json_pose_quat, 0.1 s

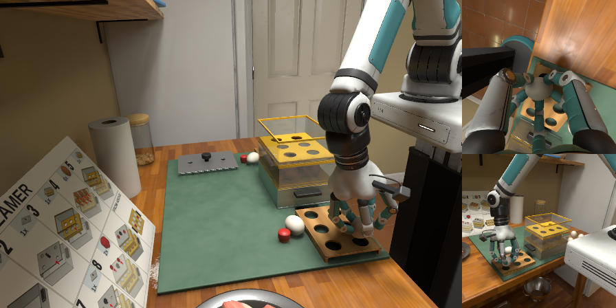R 407 280 74, -28 0 -96, 78 -59 -23, 40, tips 0 -28 147, 24 -7 147, 17 25 147, -15 22 147, -27 -8 147. Base. Camera 751 756 459, -14 -91 -38, -99 16 -4
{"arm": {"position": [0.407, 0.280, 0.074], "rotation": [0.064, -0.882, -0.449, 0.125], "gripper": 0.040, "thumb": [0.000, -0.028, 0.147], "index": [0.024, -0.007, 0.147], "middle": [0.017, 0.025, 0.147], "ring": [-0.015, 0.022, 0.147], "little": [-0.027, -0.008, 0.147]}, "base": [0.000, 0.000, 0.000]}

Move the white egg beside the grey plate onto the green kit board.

{"arm": {"position": [0.406, 0.282, 0.063], "gripper": 0.025, "thumb": [0.000, -0.015, 0.141], "index": [0.012, -0.003, 0.142], "middle": [0.004, 0.007, 0.136], "ring": [-0.008, 0.012, 0.142], "little": [-0.009, -0.002, 0.138]}}
